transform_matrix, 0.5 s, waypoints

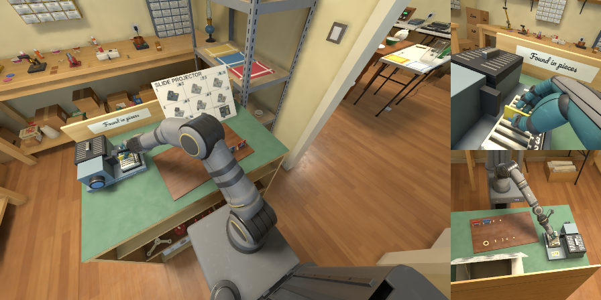R 587 314 84, 8 56 -82, 100 -2 9, 13, tips 13 27 105, 20 52 106, 6 52 106. Base. Camera 5 122 640, 53 -31 -79, -51 -86 0
matrix: -0.036 0.996 0.079 0.587 0.825 -0.015 0.565 0.314 0.564 0.086 -0.821 0.084; gripper: 0.013; thumb: 0.013 0.027 0.105; index: 0.020 0.052 0.106; middle: 0.006 0.052 0.106
base: 0.000 0.000 0.000

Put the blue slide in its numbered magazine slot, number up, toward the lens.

matrix: -0.036 0.996 0.080 0.583 0.824 -0.016 0.566 0.285 0.565 0.086 -0.820 0.144; gripper: 0.018; thumb: 0.013 0.024 0.105; index: 0.020 0.055 0.106; middle: 0.006 0.055 0.106
